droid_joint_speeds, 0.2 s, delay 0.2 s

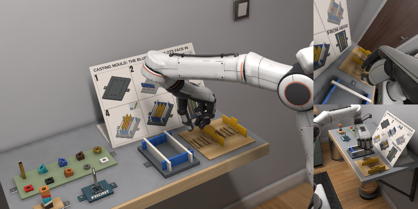R joints -30 13 85 -79 127 74, 540 109 90, 0 -1 -100, 0 -100 1, 15, tips 21 48 177, 34 84 178, 9 85 178, -14 57 94, -30 55 84. Torso joints 311. Camera -462 752 803, 79 -40 -47, -48 -87 -8

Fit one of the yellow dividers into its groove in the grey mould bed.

[0.19, -0.11, 0.19, 0.14, -0.27, 0.04, 0.89, 0.000, 0.000, 0.000, 0.000, 0.000, 0.000, 0.000, 0.000, 0.000, 0.000, 0.000, 0.000, 0.000, 0.000, 0.000, 0.000]
